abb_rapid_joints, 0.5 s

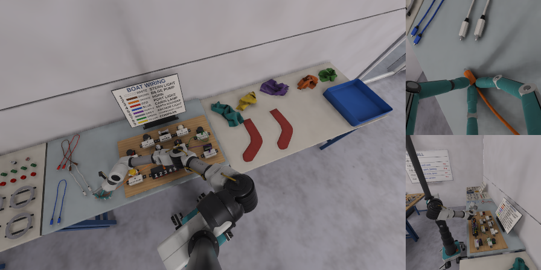R joints 57 -8 -84 50 -96 37 -37, 521 400 3, 10 70 -71, -10 -70 -71, 7, tips 0 -13 199, 9 5 200, -5 1 199. Torso joints 445. Base. Camera 33 -39 1099, 38 -27 -89, -59 -81 0
MoveAbsJ [57.2,-7.5,-84.1,50.0,-96.0,36.8,-37.5], vmax, fine, tool0;
g_MoveTo 6.7;
Set_thumb [0.0,-13.4,199.3];
Set_index [9.5,5.5,200.2];
Set_middle [-4.8,0.6,199.3];
Set_torso [445.2];
Set_base [0.0,0.0,0.0];

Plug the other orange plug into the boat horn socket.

MoveAbsJ [57.2,-7.5,-84.1,50.1,-96.0,36.9,-37.3], vmax, fine, tool0;
g_MoveTo 29.3;
Set_thumb [0.0,-18.4,199.3];
Set_index [18.5,10.5,199.0];
Set_middle [-19.8,12.0,199.3];
